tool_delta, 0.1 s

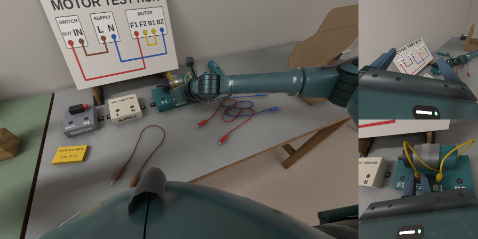R -14 384 479, -47 62 63, 80 -1 60, 13. L -302 -14 205, 36 7 93, 83 43 -35, 110. Base. Head -9 49. Camera 446, 0 75 66, 100 0 0

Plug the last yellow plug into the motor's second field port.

R501500499500500500514 L500500500 B500500500
